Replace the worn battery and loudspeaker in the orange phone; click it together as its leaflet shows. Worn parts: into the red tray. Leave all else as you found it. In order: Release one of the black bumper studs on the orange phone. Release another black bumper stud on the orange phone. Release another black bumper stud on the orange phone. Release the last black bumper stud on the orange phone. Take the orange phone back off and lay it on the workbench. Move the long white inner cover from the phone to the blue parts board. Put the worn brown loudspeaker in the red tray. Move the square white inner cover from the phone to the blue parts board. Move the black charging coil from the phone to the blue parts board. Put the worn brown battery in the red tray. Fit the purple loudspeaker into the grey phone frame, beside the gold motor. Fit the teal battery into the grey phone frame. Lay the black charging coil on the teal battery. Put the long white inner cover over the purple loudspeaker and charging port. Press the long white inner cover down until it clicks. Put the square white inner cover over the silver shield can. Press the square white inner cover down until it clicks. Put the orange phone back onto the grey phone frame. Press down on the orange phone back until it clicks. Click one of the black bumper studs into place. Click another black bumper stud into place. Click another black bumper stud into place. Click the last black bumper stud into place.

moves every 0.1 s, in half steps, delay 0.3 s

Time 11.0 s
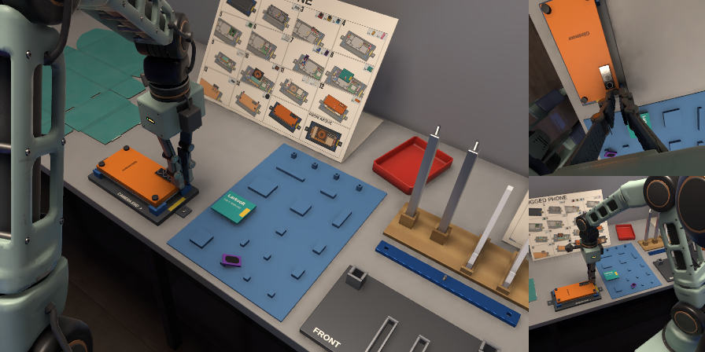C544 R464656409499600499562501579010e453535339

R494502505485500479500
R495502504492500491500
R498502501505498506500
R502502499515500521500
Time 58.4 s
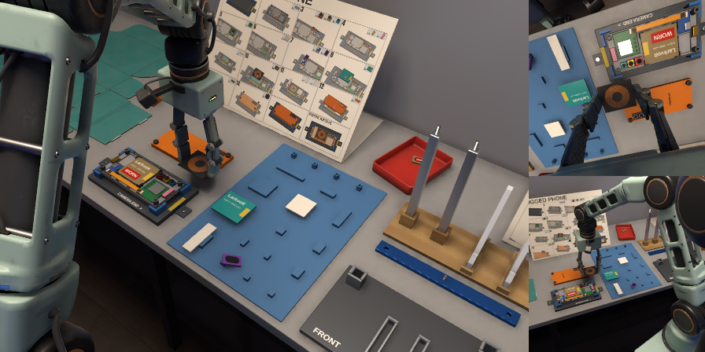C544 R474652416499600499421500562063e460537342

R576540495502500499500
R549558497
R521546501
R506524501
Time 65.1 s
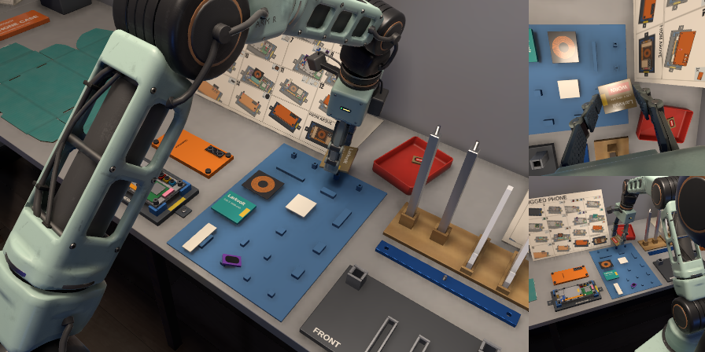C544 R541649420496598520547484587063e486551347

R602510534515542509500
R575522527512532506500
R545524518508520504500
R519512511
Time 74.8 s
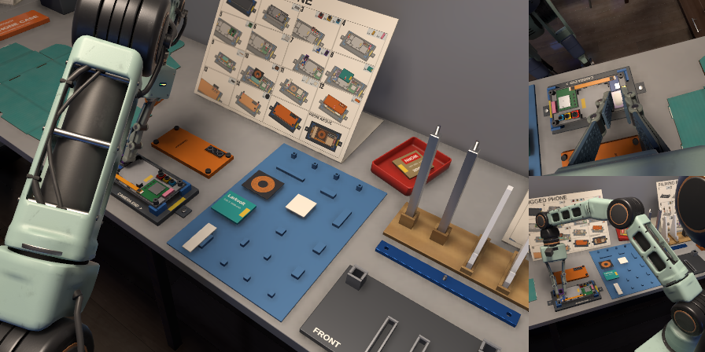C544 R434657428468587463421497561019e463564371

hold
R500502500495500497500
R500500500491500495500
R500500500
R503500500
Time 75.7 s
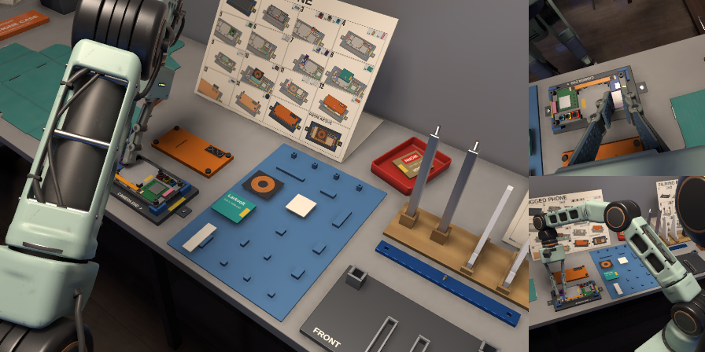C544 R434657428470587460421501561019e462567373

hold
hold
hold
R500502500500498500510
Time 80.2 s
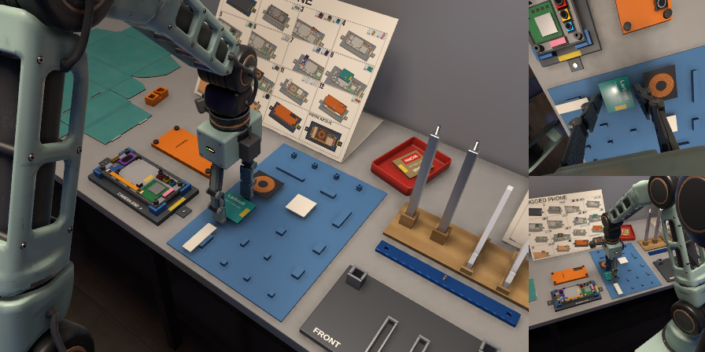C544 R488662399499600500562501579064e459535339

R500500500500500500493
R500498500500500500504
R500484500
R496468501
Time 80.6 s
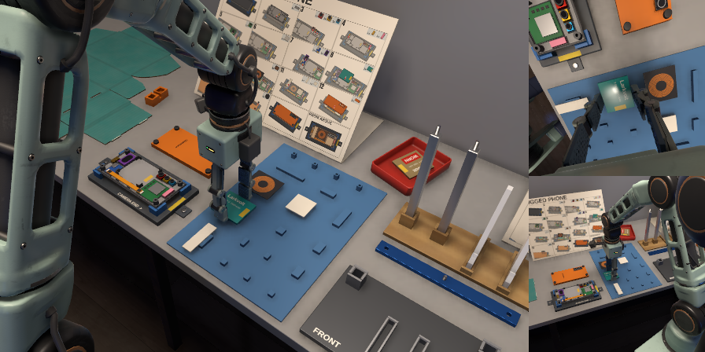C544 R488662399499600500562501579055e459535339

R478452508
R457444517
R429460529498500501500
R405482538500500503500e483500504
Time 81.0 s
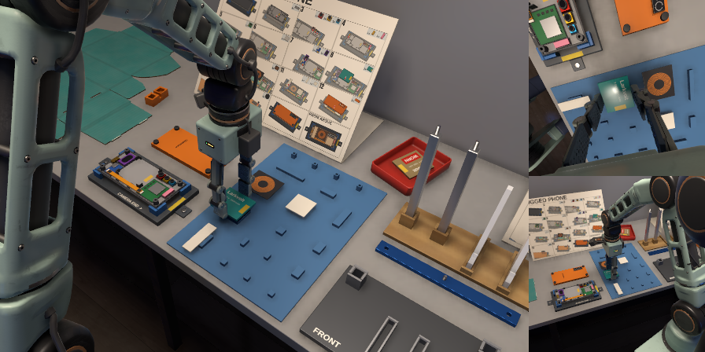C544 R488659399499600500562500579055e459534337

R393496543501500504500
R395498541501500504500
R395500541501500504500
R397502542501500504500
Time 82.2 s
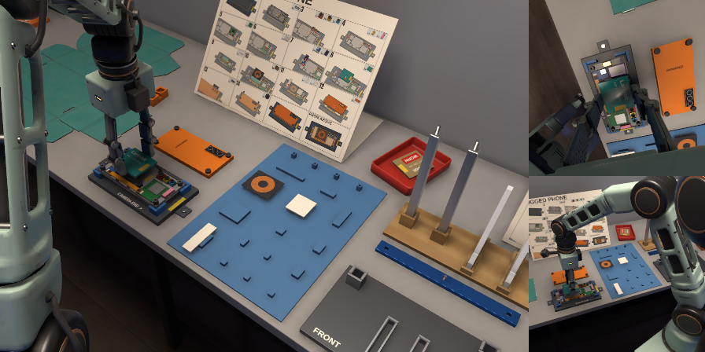C544 R441652418496600500562503579055e446536344

R503520497
R503510500
R503502500500502500500
R504500502
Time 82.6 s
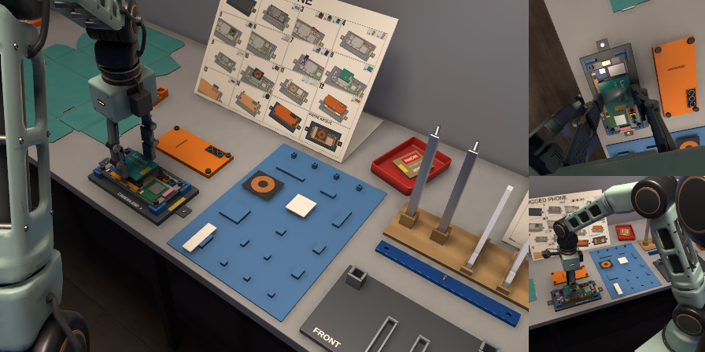C544 R441655418495600501562503579055e446537344

R504500502
R504502499
R504502499500498497500
R502502499499498496500
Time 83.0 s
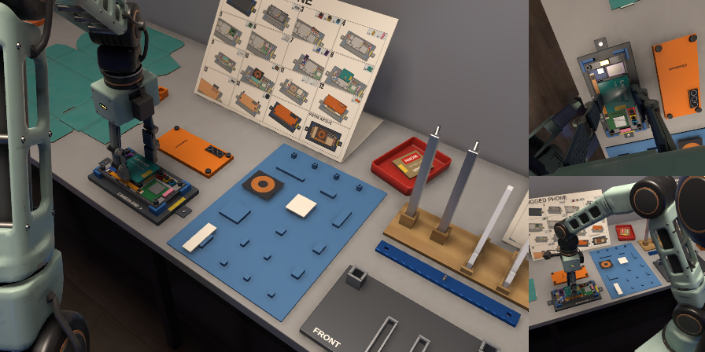C544 R442656418495600501563503578055e446537345

R502502499499498496500
R502502499499496496500
hold
R500502500500500497500
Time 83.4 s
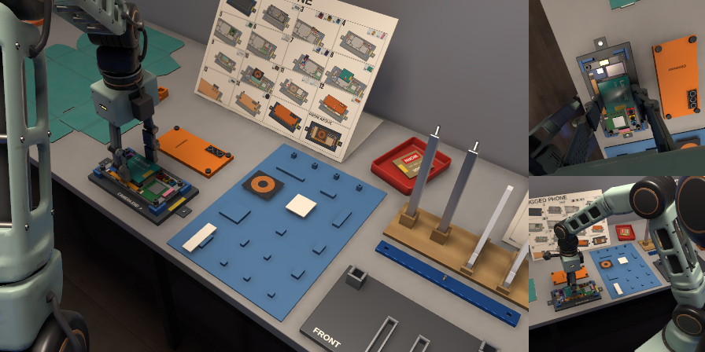C544 R442656418496600501562502579055e446537345

hold
R500502500499502498500
R500502500
R500504500
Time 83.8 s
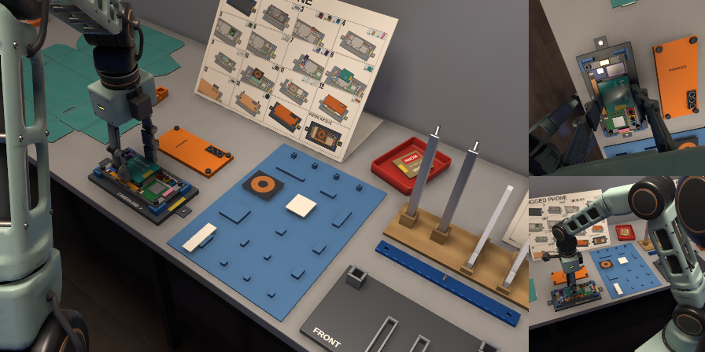C544 R442657418498600500561501579055e445537345

R500504500
hold
hold
R500500500500500500510
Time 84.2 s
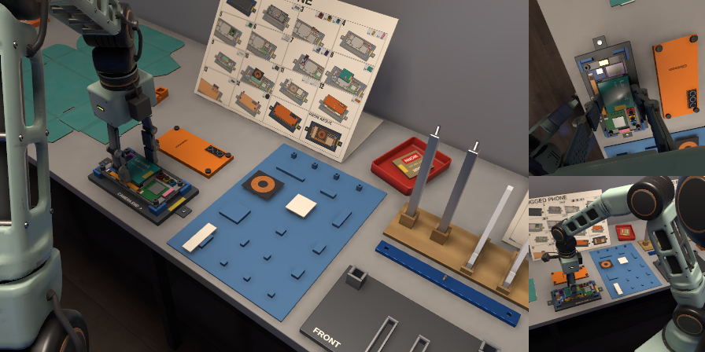C544 R442657418499600500561501579055e445538346

R500500500500500500505
hold
hold
hold
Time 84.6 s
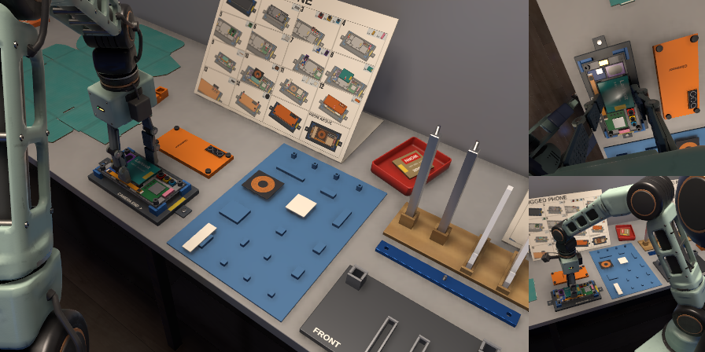C544 R442657418499600500561501579060e445538346

R500496500
R500490500
R500482500
R504478499
R532476498
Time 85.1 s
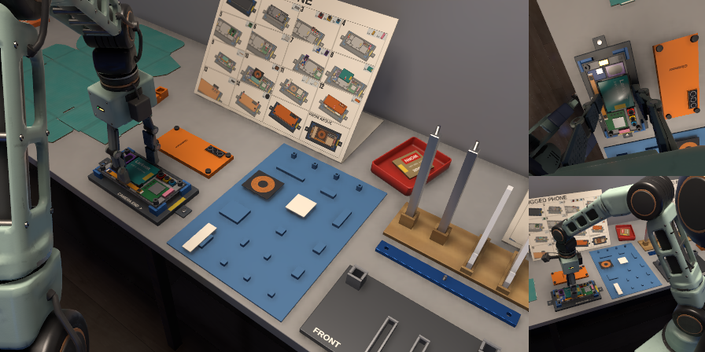C544 R442657418499600500561501579060e445538346

R564478497
R590486497500500500500
R601494495
R609500495
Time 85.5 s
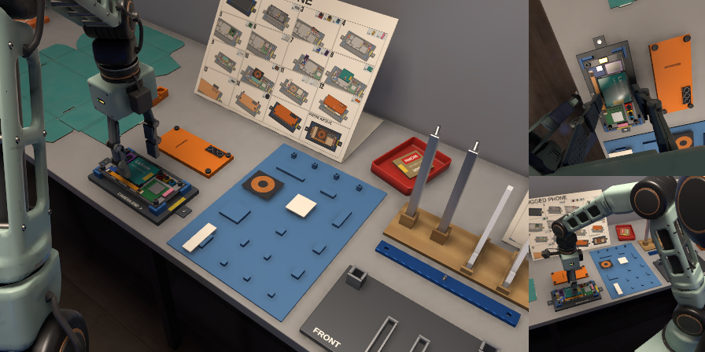C544 R444653418499600500561501579060e445536344

R609500495
R607500496
R609502495500500497500
R606506494
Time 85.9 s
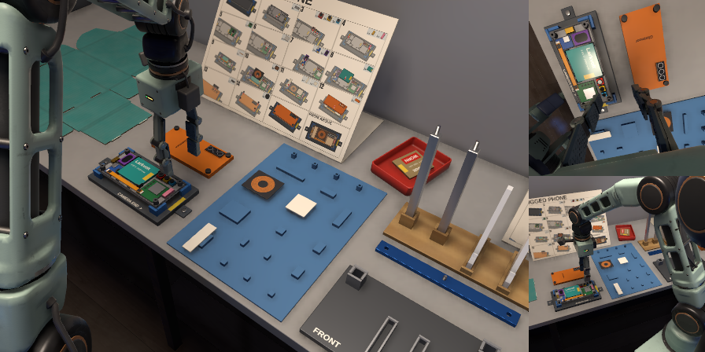C544 R466651417499600500561501579060e452536343

R601514495
R579530496
R552542497e534520516
R523530500
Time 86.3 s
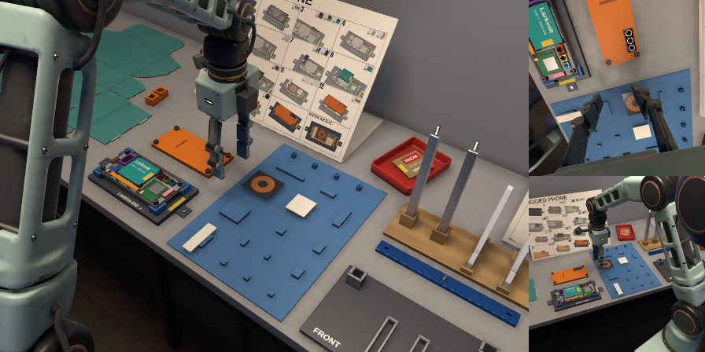C544 R489651415499600500561501579060e461539345

hold
hold
hold
R500510500499502498504
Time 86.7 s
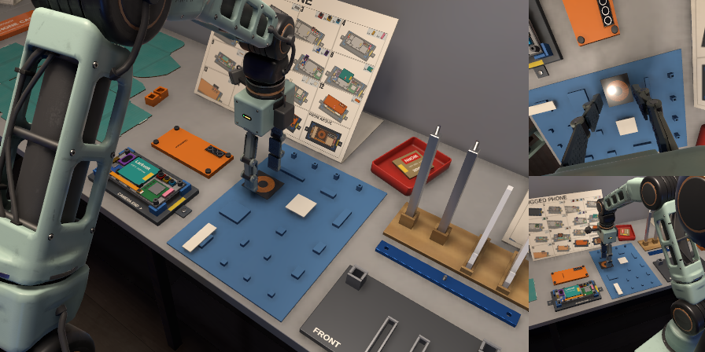C544 R502658415499600500561501579060e468543348

R498522501
R500524503
R501518502
R500510500
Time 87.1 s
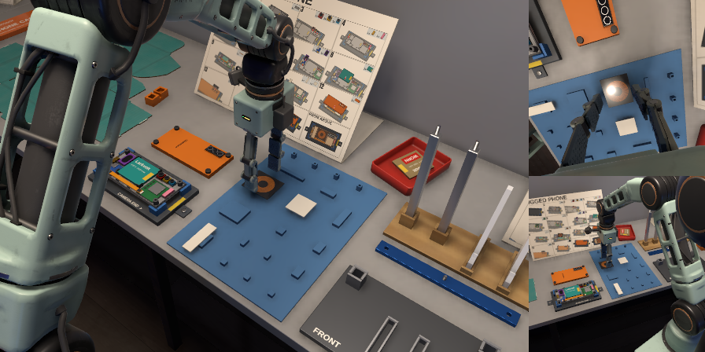C544 R502659415500600500562500579060e467543348

hold
hold
hold
hold
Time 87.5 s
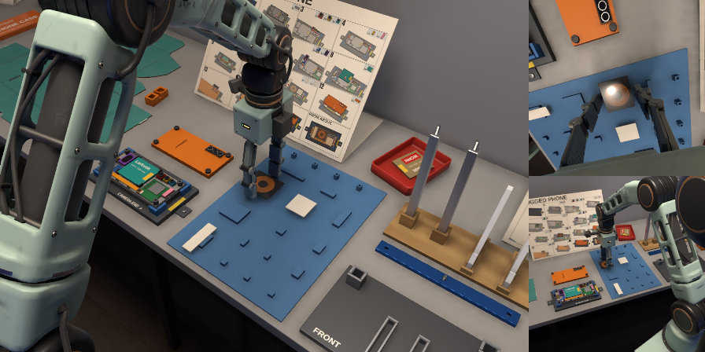C544 R502663415500600500562500579064e468544350

R500500500500500500488
hold
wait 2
R500492500
R500476500500500500495
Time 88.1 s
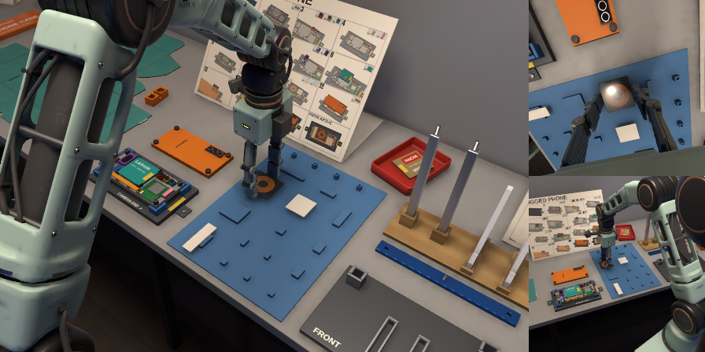C544 R501663415500600500562500579055e468544350

R489460499
R470446501498500501500
R441450504500500503500
R413470503
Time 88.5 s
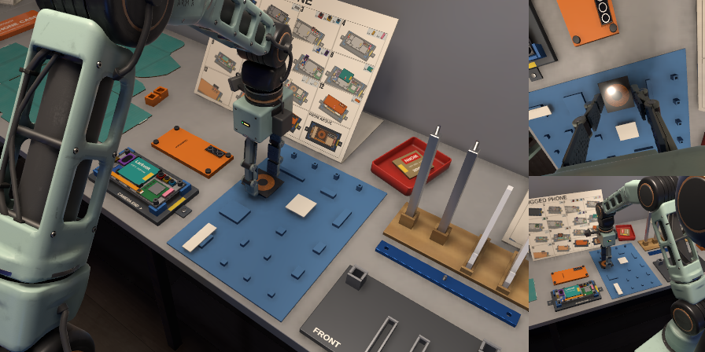C544 R502661415500600500562500579055e468544349

R394488503500500503500
R393496504500500503500
R393500504
R393500504501500504500
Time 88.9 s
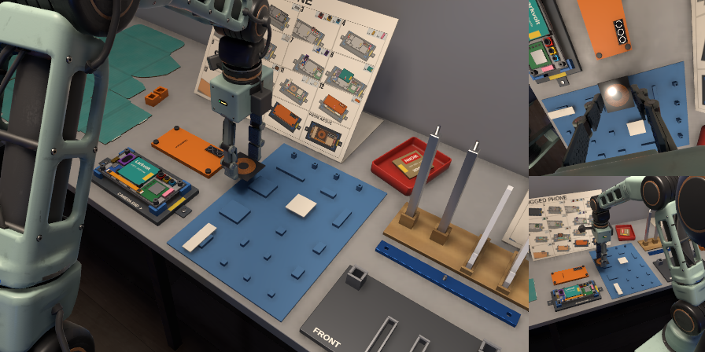C544 R489651415499600500562501578055e461539344

R391500505
R393502504501500504500
R400506503
R420514503500500503500
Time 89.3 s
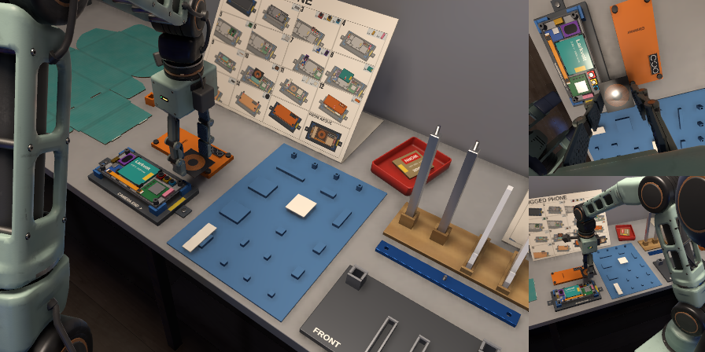C544 R466651417497600500562501578055e452536342

R448516503
R480508501
hold
hold
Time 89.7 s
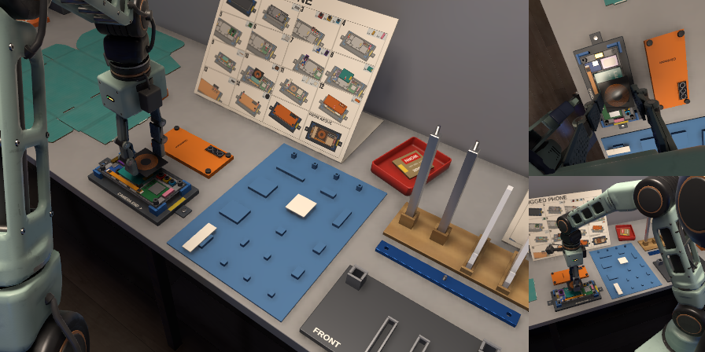C544 R444652418496600501562502578055e446536343

hold
hold
R498512501
R497524503
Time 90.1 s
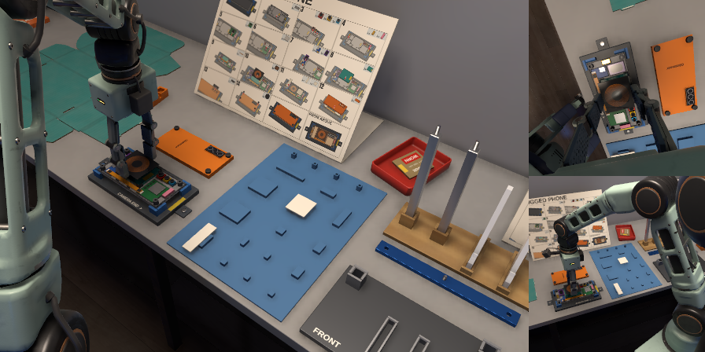C544 R442653418495600501562503578055e445536343

R498520504
R500508503
R503502500
hold
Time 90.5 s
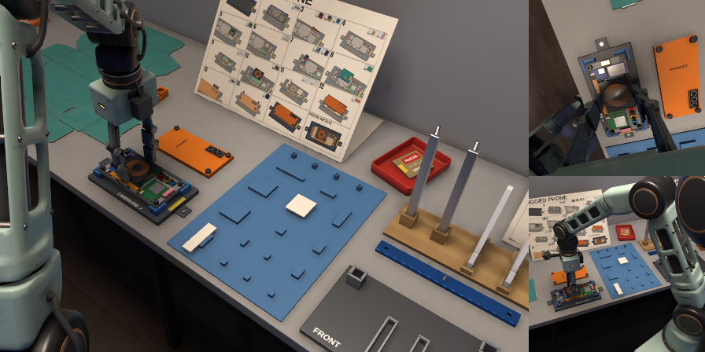C544 R441657418495600500562503578055e445537345

R504502499
hold
R503500500500500497500
R503502500499500496500
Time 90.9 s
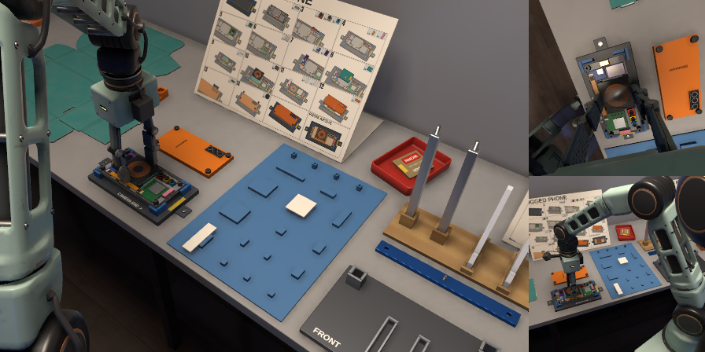C544 R442657418495600500562503578055e445537346

R500502500499498496500
R500502500499496496500
R500502500
R499502498500500497500
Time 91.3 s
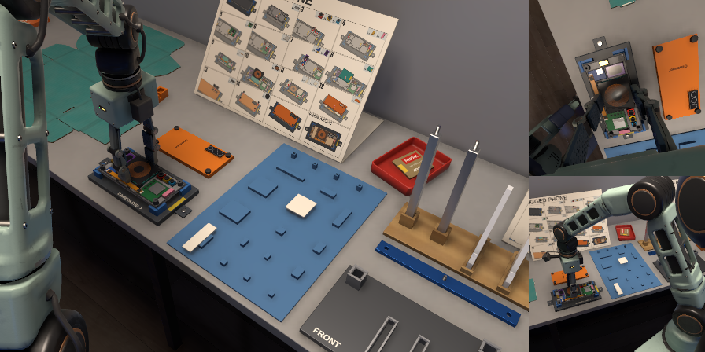C544 R442657418497600500562502579055e445538346

R500502500
R500502500499502498500
hold
hold
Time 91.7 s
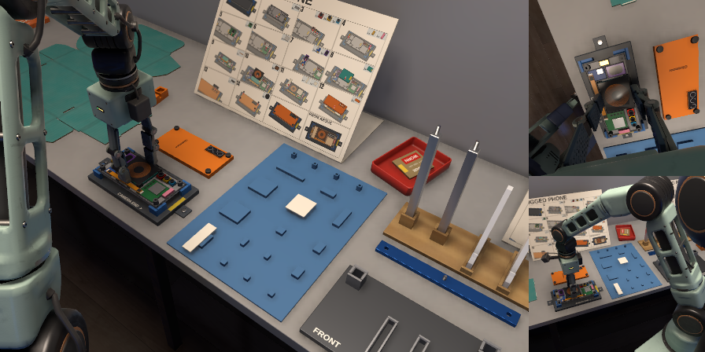C544 R442658418499600500561500579055e444538346

R500502500500500500510
R500502500500500500505
hold
hold
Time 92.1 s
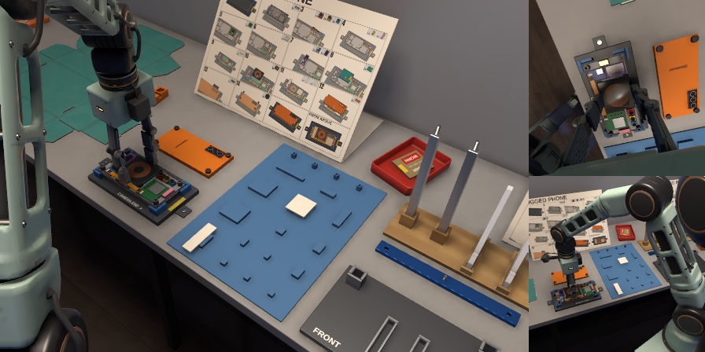C544 R442658418500600499561501579055e444538346

R500500503
R500496503
R500490500
R500484500
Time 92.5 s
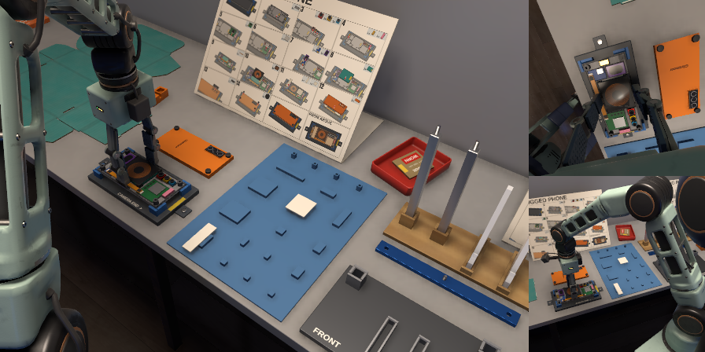C544 R442658418499600499561501579060e444538347

R502480496
R520478477497500497500
R542478453494500492500
R558486438491500489500
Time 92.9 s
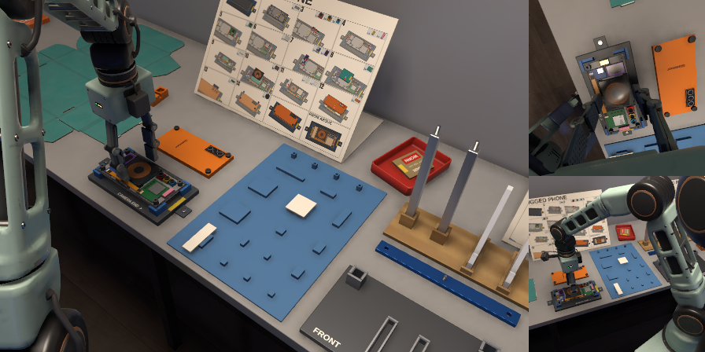C544 R442655418500600499561501579060e444537346

R566494426489502486500
R570500421487502484500
R570500421489500486500
R571504422489500486500
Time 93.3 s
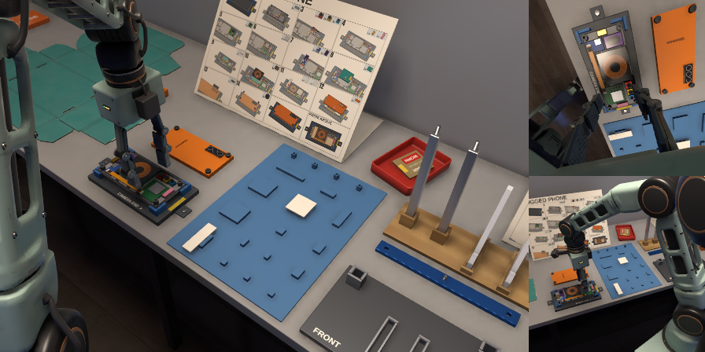C544 R451651407506600495561501579060e444534339

R566510426489502486500
R550524441490502488500
R535532461492500491500
R519524482
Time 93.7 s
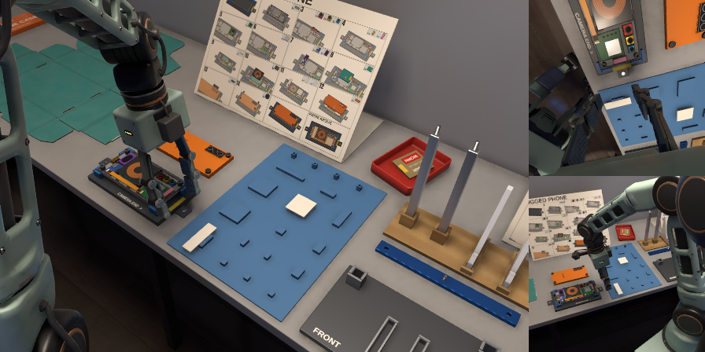C544 R466652389516598487562500578060e445530331

hold
hold
hold
R503514497499500498517
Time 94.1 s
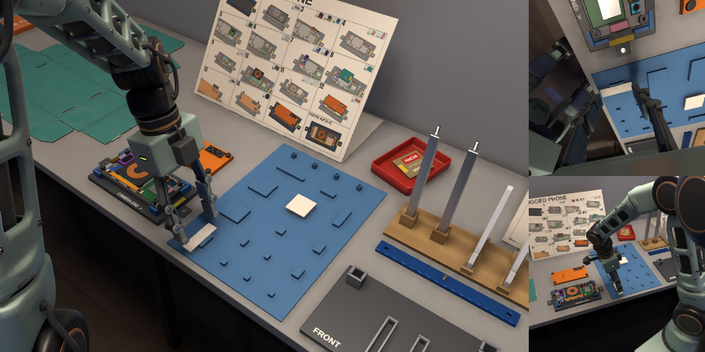C544 R473657382521596483562501578060e446530331

R508528494499498498500e510506515
R506528495
R502518499
R499510498
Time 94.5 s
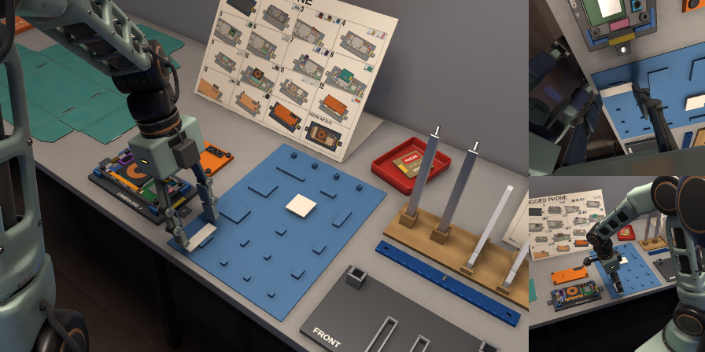C544 R473659382521596482562501578064e446531332

hold
hold
hold
R498500501500500500479
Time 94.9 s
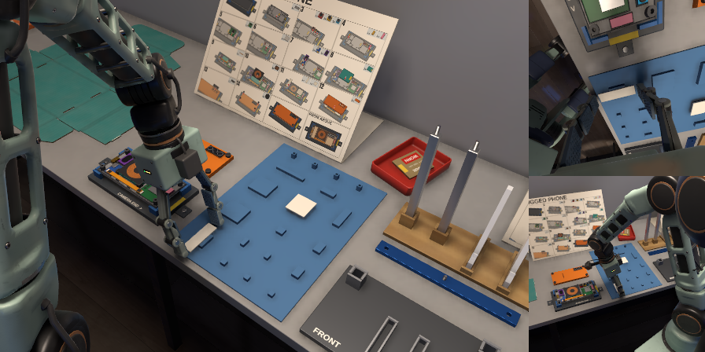C544 R474663381522596482562501579077e447532334

hold
hold
hold
hold
hold
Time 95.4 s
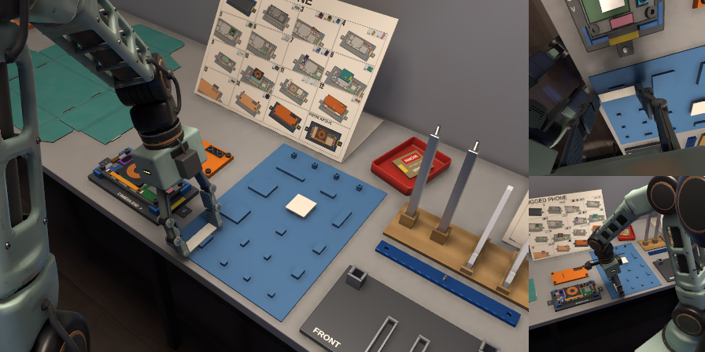C544 R474663381522596482562501579067e447532334

R500490500
R500476500
R493460508
R479448522
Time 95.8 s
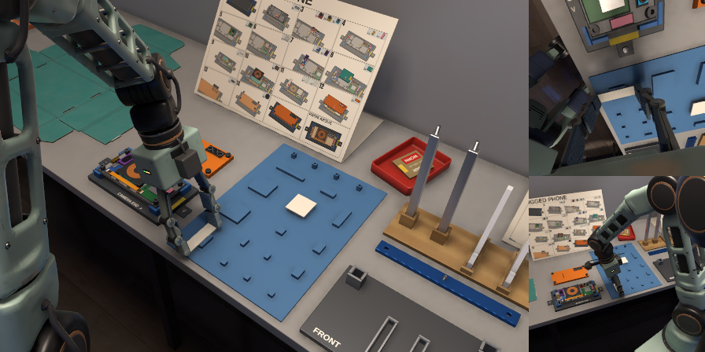C544 R474663381522596482562501579067e447532334

R456452541
R435470563
R424490574
R421500577
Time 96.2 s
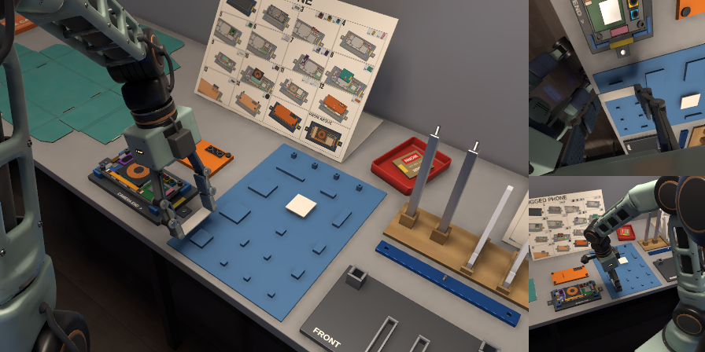C544 R471653385522596483562500579067e446530330

R422502576501500502500
R421500577
R421502577
R422502576
